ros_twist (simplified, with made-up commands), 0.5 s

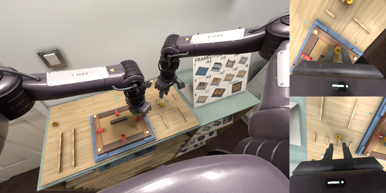R 489 -274 116, 0 0 -100, -34 94 0, 28. L 429 -119 102, 7 -12 -99, -86 -51 0, 24. Base. Camera 127 -29 633, 58 -22 -78, -35 -94 0

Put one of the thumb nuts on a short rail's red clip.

right_twist: {linear: {x: 0.000, y: 0.000, z: 0.000}, angular: {x: 0.00, y: 0.00, z: 0.00}}
right_gripper: {position: 0.028}
left_twist: {linear: {x: 0.000, y: 0.000, z: -0.036}, angular: {x: 0.00, y: 0.00, z: 0.00}}
left_gripper: {position: 0.000}
cmd_vel: {linear: {x: 0.000, y: 0.000}, angular: {z: 0.000}}
